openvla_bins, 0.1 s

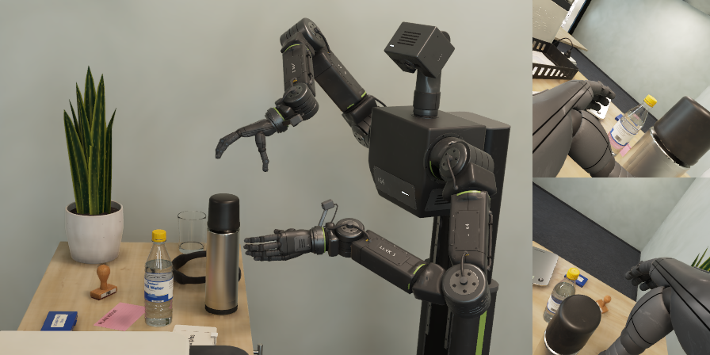R -58 -35 1907, -27 96 5, -96 -27 -10, 81, tips 13 -18 100, 17 96 100, 3 97 101, -11 97 98, -24 95 81. L -12 136 1860, -83 -2 55, 55 -15 82, 81, tips 12 21 97, 17 -101 97, 3 -101 99, -11 -101 96, -23 -96 79. Camera 851, 4 -96 -27

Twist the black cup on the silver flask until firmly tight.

128 128 128 128 128 128 255 128 128 128 128 128 128 128 128 128 128 128 128 128 128 128 128 128 128 128 128 128 255 128 128 128 128 128 128 128 128 128 128 128 128 128 128 128
